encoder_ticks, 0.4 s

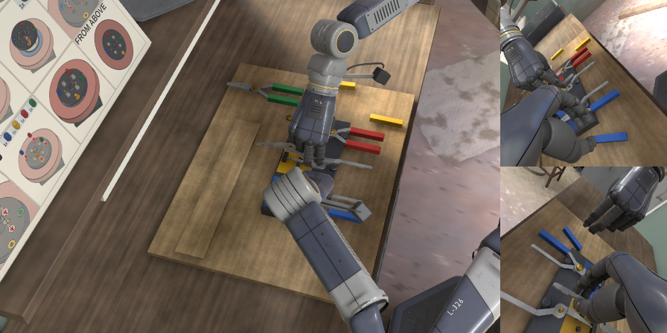R joints 34 92 -97 91 114 -51 -43, 463 -22 83, 5 0 -100, 1 100 0, 2, tips 15 38 124, 24 54 126, 6 56 126, -10 42 57, -21 41 51. L joints 56 82 -84 100 110 -71 -49, 420 133 101, 0 0 -100, -1 100 0, 18, tips 15 -30 125, 23 -63 125, 7 -63 126, -10 -40 66, -21 -39 59. Torso joints 495. Base. Camera 267 815 1094, 24 -59 -77, -95 -32 -5
2440,3097,944,3088,3341,1464,1564,2,15,38,124,24,54,126,6,56,126,-10,42,57,-21,41,51,2684,2977,1088,3190,3299,1236,1491,18,15,-30,125,23,-63,125,7,-63,126,-10,-40,66,-21,-39,59,495,0,0,2048

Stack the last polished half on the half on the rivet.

2487,3108,894,3243,3256,1552,1676,0,18,58,116,21,43,121,5,46,121,-10,43,56,-21,41,52,2683,2976,1087,3188,3298,1237,1490,18,15,-30,125,23,-64,125,7,-63,126,-10,-40,66,-21,-39,59,496,0,0,2048
